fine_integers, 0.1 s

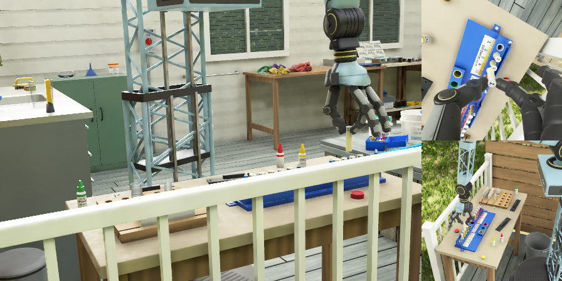R 649 35 167, 6 0 -100, 100 4 6, 10, tips 0 -17 176, 30 94 176, 0 15 177, -30 94 176. Camera 1372 -1140 432, -72 66 -21, 68 73 -5
64917,3451,16683,21413,22398,712,955,0,-1749,17554,3034,9408,17627,0,1536,17747,-3034,9430,17623

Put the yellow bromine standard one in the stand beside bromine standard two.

67425,8086,16567,21376,22397,777,0,0,-806,17195,3034,9397,17636,0,173,17183,-3034,9415,17628
